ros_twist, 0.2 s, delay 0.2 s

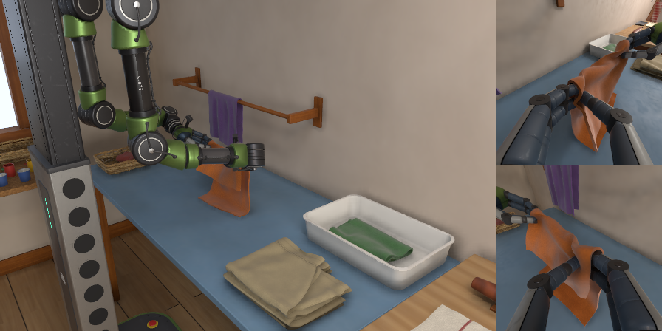R 474 -93 214, 57 71 -41, 79 -61 5, 0, tips 0 -6 146, 12 6 147, -12 5 147. L 475 109 214, 57 -71 -40, -79 -61 -5, 0, tips 0 7 146, 12 -6 147, -12 -5 147. Base. Camera -387 -1349 811, 54 75 -38, 80 -60 -3

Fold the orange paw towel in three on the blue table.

right_twist: {linear: {x: 0.096, y: 0.000, z: -0.071}, angular: {x: -0.11, y: -0.02, z: 0.16}}
right_gripper: {position: 0.000}
right_thumb: {thumb_x: 0.000, thumb_y: 0.000, thumb_z: 0.000}
right_index: {index_x: 0.000, index_y: 0.000, index_z: 0.000}
right_middle: {middle_x: 0.000, middle_y: 0.000, middle_z: 0.000}
left_twist: {linear: {x: 0.097, y: 0.001, z: -0.071}, angular: {x: 0.09, y: 0.02, z: -0.16}}
left_gripper: {position: 0.000}
left_thumb: {thumb_x: 0.000, thumb_y: 0.000, thumb_z: 0.000}
left_index: {index_x: 0.000, index_y: 0.000, index_z: 0.000}
left_middle: {middle_x: 0.000, middle_y: 0.000, middle_z: 0.000}
cmd_vel: {linear: {x: 0.000, y: 0.000}, angular: {z: 0.00}}
